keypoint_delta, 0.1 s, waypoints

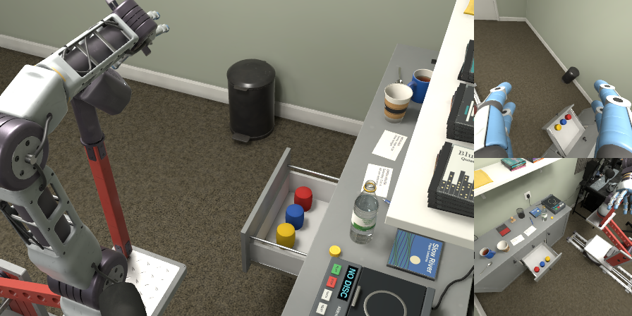R -264 726 1164, -16 62 77, 81 -36 46, 126, tips 18 -74 147, 18 74 147, -18 74 147, -18 -74 147. Camera 1724, -2 69 72, 100 3 0

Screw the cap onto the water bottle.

hold
